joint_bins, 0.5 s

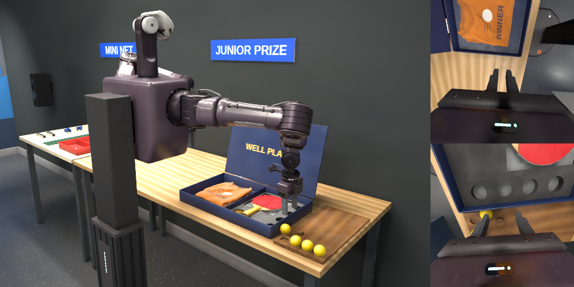R joints 87 71 -112 104 -63 -9 31, 423 -363 894, 6 0 -100, 100 0 6, 58. L joints 125 46 -125 125 -66 16 76, 399 169 1057, 0 -7 -100, -100 -1 0, 16. Torso joints 810. Base. Camera -671 -1018 1500, 69 67 -27, 69 -72 -1

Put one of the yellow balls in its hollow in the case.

121 142 125 138 128 125 123 135 128 128 128 128 128 128 128 37 128 128 128 128
